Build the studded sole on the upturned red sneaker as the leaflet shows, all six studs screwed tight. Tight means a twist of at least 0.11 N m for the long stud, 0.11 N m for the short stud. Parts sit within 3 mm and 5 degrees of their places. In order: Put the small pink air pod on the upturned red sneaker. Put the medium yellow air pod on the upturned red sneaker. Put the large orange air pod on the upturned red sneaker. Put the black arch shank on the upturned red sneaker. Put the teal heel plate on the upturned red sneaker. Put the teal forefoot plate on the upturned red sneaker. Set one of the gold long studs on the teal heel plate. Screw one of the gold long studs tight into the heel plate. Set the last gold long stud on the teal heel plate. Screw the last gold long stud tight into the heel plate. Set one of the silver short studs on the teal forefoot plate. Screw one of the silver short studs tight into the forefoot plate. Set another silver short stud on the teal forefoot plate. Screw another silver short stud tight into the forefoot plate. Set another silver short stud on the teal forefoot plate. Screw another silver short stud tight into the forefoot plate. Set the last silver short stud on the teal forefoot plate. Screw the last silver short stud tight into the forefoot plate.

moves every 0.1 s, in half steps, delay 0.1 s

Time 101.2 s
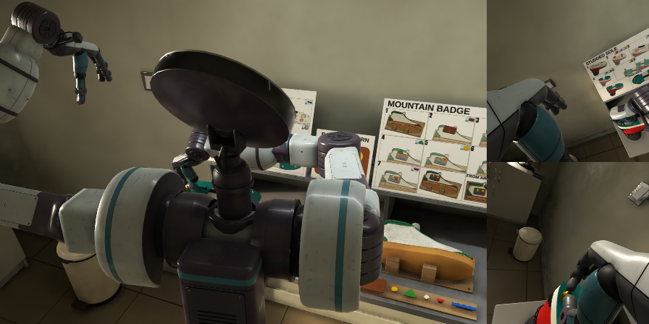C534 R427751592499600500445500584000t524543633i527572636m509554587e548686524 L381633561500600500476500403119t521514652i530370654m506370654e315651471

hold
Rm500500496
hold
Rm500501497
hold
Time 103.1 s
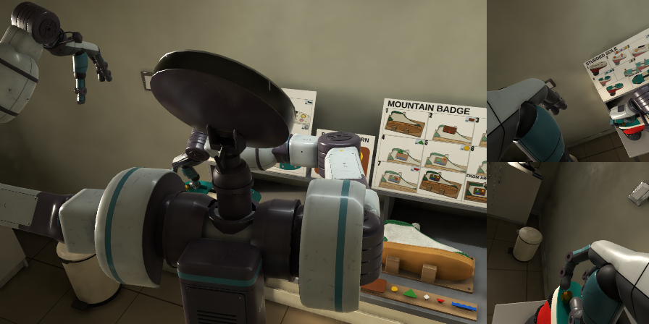C534 R427751592499600500445500584000t512547632i538568635m509555586e548686524 L381633561500600500476500403119t521514652i530370654m506370654e315651471

Rt506504500
Rt506503499i496496498m500500501
Rt507503498i496496497
Rt508503498i495496497m500500501
Rt509503497i495496496
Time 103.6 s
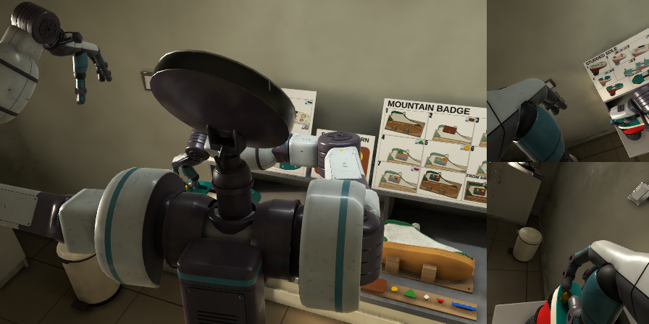C534 R427751592499600500445500584000t515547634i535569637m509555587e548686524 L381633561500600500476500403119t521514652i530370654m506370654e315651471

Rt509504497i495496496
Rt508505497i496495496
Rt507505497
hold
Rt502498499i499501499
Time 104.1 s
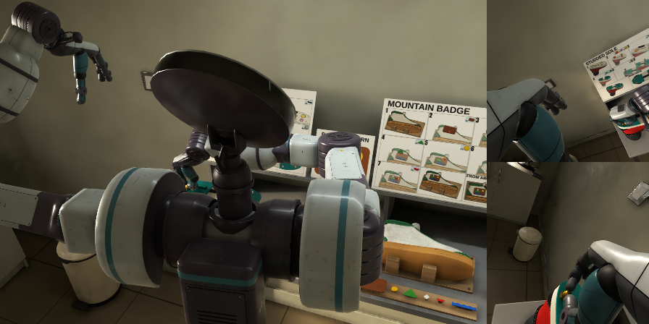C534 R427751592499600500445500584000t523544633i528572637m509555588e548686524 L381633561500600500476500403119t521514652i530370654m506370654e315651471

Rt502495499i499504499
Rt501495500i499505500
Rt496497500i502503500
Rt491501500i508499500
Rt487505500i511495500
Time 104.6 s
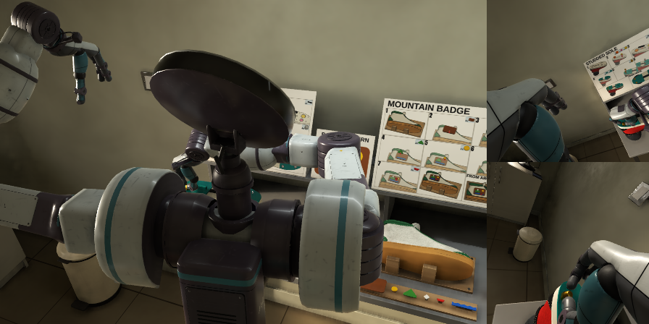C534 R427751592499600500445500584006t523540633i528576636m509555588e548686524 L381633561500600500476500403119t521514652i530370654m506370654e315651471

Rt489506500i509494500m500500501
Rt495506500i504494500
Rt502507500i498494499
Rt506508499i495493498
Rt507505499
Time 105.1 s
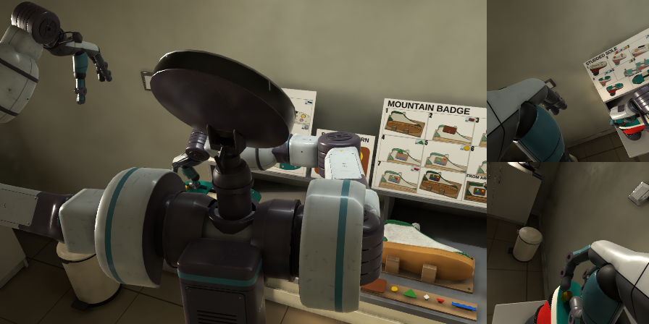C534 R427751592499600500445500584000t513548633i537568636m509555589e548686524 L381633561500600500476500403119t521514652i530370654m506370654e315651471

hold
Rt507503498i497495497
Rt507503498i496496497
Rt508503497i495496496
Rt508504497i494496496
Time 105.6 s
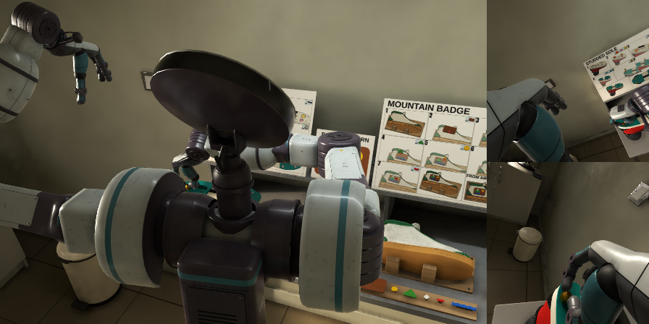C534 R427751592499600500445500584000t516546634i534570637m509555589e548686524 L381633561500600500476500403119t521514652i530370654m506370654e315651471

Rt508504497
Rt508505497i497495497
hold
Rt503499499i499500499
Rt502497499i499503499
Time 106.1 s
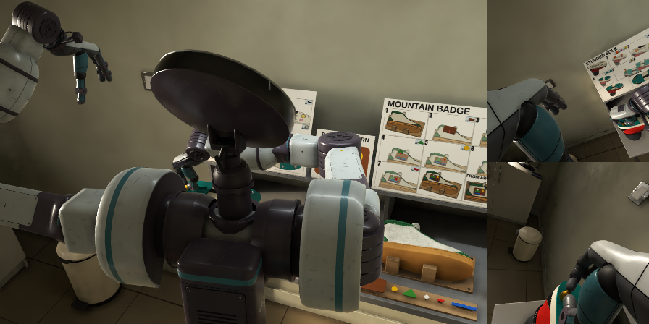C534 R427751592499600500445500584000t524544634i527572637m509555589e548686524 L381633561500600500476500403119t521514652i530370654m506370654e315651471

Rt501495499i499505499
Rt498496500i501504500
Rt493499500i506501500
Rt488503500i510497500
Rt488506500i511494500
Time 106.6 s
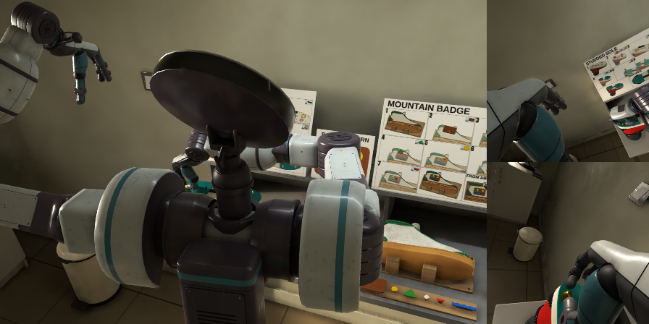C534 R427751592499600500445500584005t521540633i531576636m509555589e548686524 L381633561500600500476500403119t521514652i530370654m506370654e315651471

R500502500t493506500i506494500
Rt499507500i500493499
Rt505507499i496493498
Rt506507499i495493498
Rt506504499i496495498
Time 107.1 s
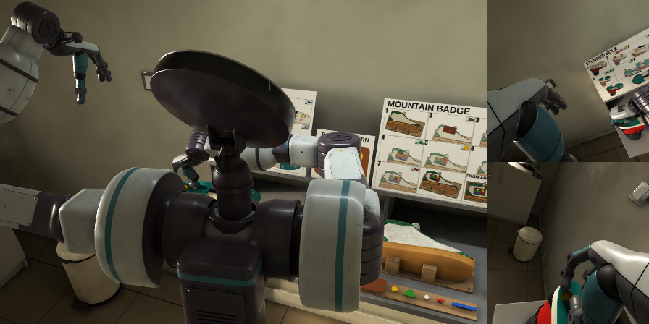C534 R427751592499600500445500584000t513548633i537567636m509555589e548686524 L381633561500600500476500403119t521514652i530370654m506370654e315651471

Ri496496498
Rt508503498i496496497
Rt508503497i495496496
Rt509504497i495496496
Rt508504496i495495496
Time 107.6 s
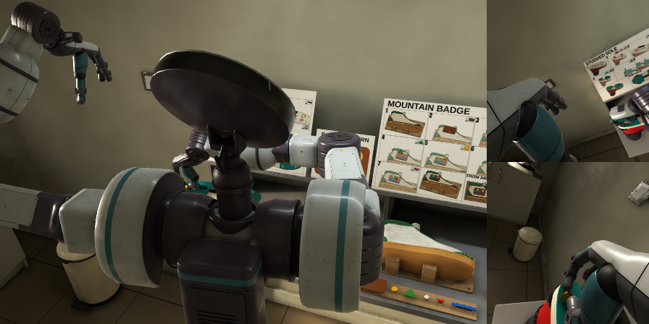C534 R427751592499600500445500584000t518545634i533571637m509555589e548686524 L381633561500600500476500403119t521514652i530370654m506370654e315651471

Rt507505497i496495497
Rt507505497
Rt505506497
Rt502498499i499501499
Rt501495499i499504499
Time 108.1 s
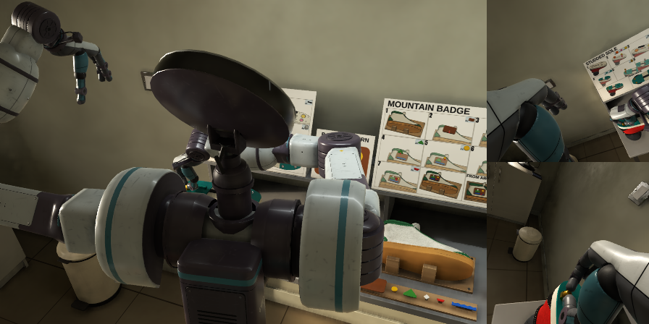C534 R427751592499600500445500584000t524544634i527572636m509555589e548686524 L381633561500600500476500403119t521514652i530370654m506370654e315651471

Rt500495500i500505500
Rt495497500i504503500
Rt490502500i509499500
Rt488505500i511495500
Rt491507500i508493500
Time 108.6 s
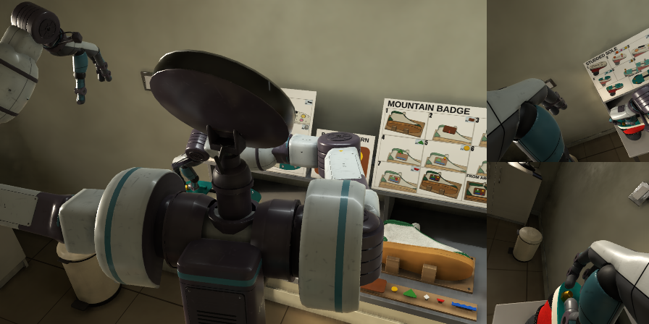C534 R427751592499600500445500584005t518540633i533575636m509555589e548686524 L381633561500600500476500403119t521514652i530370654m506370654e315651471

Rt497507500i503493500
Rt503507499i498493498
Rt506507498i495493497
Rt506504499
Ri496496498
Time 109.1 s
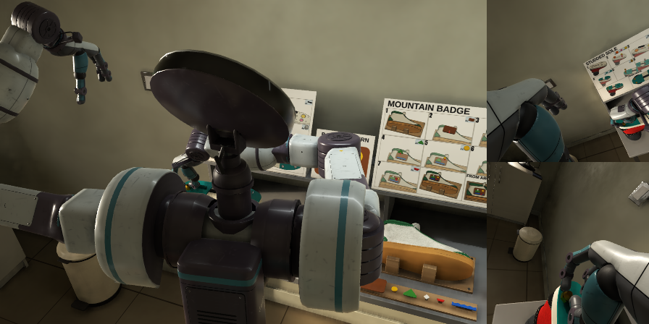C534 R427751592499600500445500584000t513548633i537567636m509555589e548686524 L381633561500600500476500403119t521514652i530370654m506370654e315651471

Rt507503498i496496497
Rt507503498i495496497
Rt508503497i495496496
Rt508504497i495495496
Rt508505497i496495497
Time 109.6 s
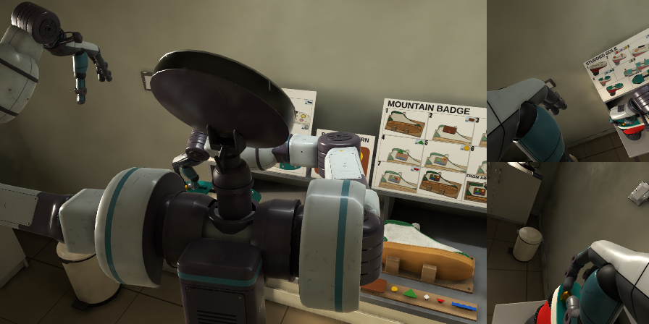C534 R427751592499600500445500584000t518545634i532571637m509555589e548686524 L381633561500600500476500403119t521514652i530370654m506370654e315651471

Rt507505497i496494497
Rt506506497i498494497
Rt503499499i499500499
Rt502496499i500503499
Rt501495499i500505499
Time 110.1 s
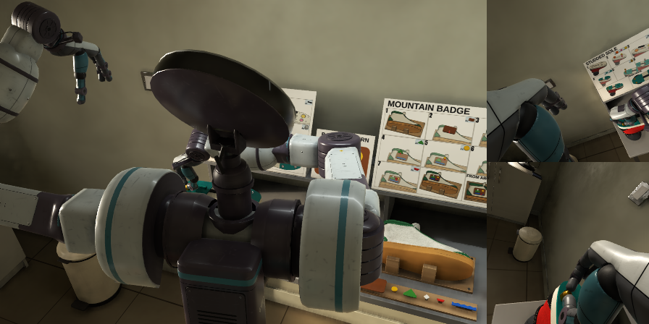C534 R427751592499600500445500584000t525543633i527572636m509555589e548686524 L381633561500600500476500403119t521514652i530370654m506370654e315651471

Rt497496500i502504500
Rt492500500i507500500
Rt488504500i511496500
Rt488507500i509494500
Rt494507500i505494500
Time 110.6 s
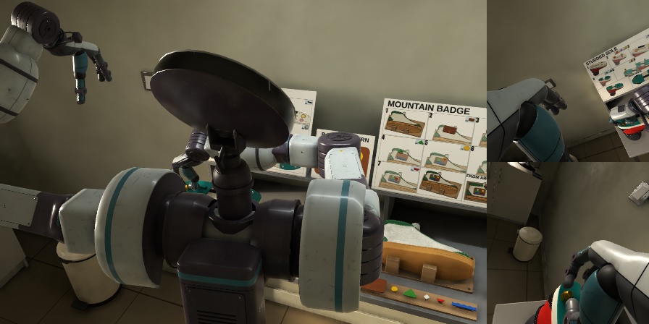C534 R427751592499600500445500584003t515542633i536574636m509555589e548686524 L381633561500600500476500403119t521514652i530370654m506370654e315651471

Rt500507500i499494499
Rt506507499i496493498
Rt506507498i495493497
Rt506504499i496495498
Rt507503498i496496497
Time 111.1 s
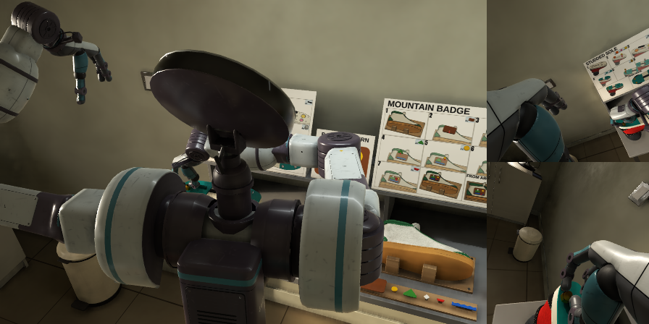C534 R427751592499600500445500584000t513549633i537568636m509555589e548686524 L381633561500600500476500403119t521514652i530370654m506370654e315651471

Rt508503498i496496497
Rt508503497i495496496
Rt508504497
Rt508504497i495495497
Rt507505497
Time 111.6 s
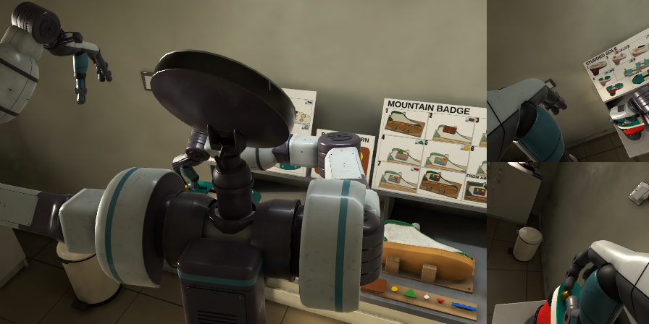C534 R427751592499600500445500584000t519545634i531571637m509555589e548686524 L381633561500600500476500403119t521514652i530370654m506370654e315651471

Rt507505497
Rt505506497
Rt502497499i499502499
Rt502495499i499505499
Rt499495499i500505499
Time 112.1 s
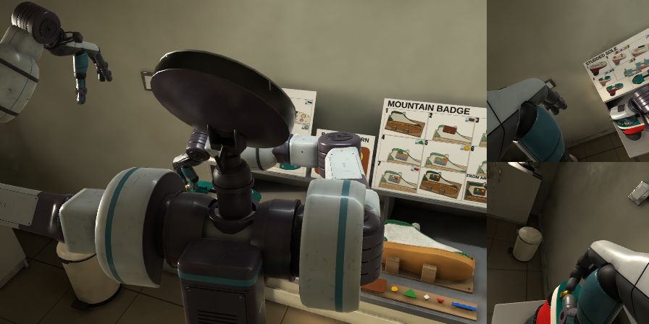C534 R427752592499600500445500584000t525543633i527572636m509555589e548686524 L381633561500600500476500403119t521514652i530370654m506370654e315651471

R500500500t494498500i504502500
Rt489502500i509498500
Rt488506500i511494500
Rt492507500i508494500
Rt498507500i502494500
